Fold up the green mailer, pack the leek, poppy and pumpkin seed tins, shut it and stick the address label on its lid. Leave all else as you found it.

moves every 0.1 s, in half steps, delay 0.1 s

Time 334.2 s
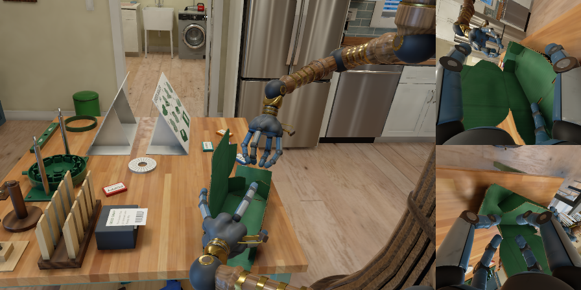C528 R546655510480581446445445437053t500463679i537500679m500536679r464500679e644579607 L520660440527518595584543468195t500609679i610500679m500390679r398500681e592621331

R504504530482522481500 Lr450510469
R505504531482522481500
R505504531480522483500
R507506530480522483500 Lm501499500
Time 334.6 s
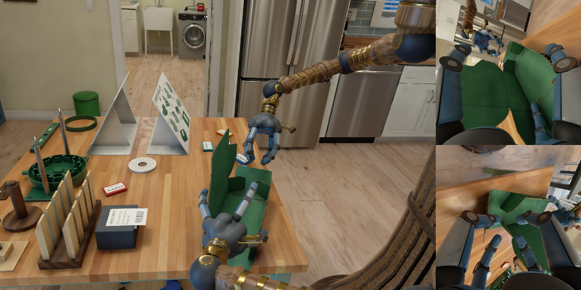C528 R547655516481577439430446453053t500463679i537500679m500536679r464500679e650581607 L520660440527518595584543468195t500610679i610500679m500391679r398500681e592621331

R508518534479518487500 Lt500499500
R509530541473512493500 Lt500500499
R512540544467506501500 Lt500501500
R512550544469502508500 Lt500501500
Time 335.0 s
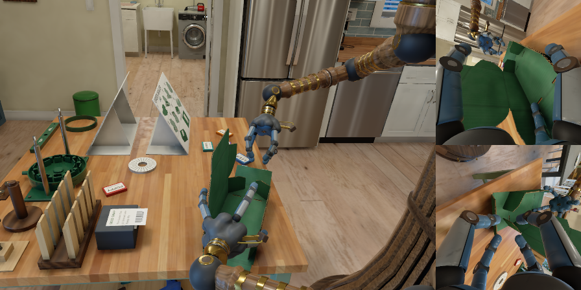C528 R548659523480567429420447473053t500463679i537500679m500536679r464500679e660589603 L520660440527518595584543468195t500609679i610500679m500390679r398500681e592621331

R508568528479500507500e521568455 Lt500499501
R503582509489500503500e496554465
R500560500496500501500e492532480
R500522497
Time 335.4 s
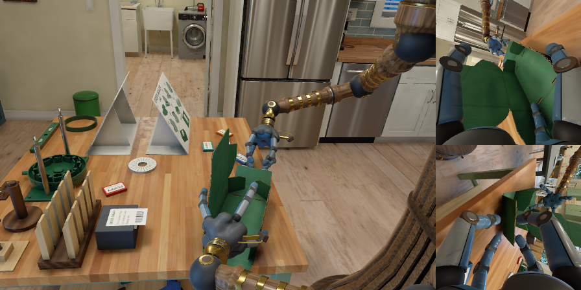C528 R550672529476552418422439484053t500463679i537500679m500536679r464500679e666604593 L520660440527518595584543468195t500610679i610500679m500390679r398500681e592621331

Lm500501501
R501498499501500499500
R500500497501500499500
R495506486513500496500
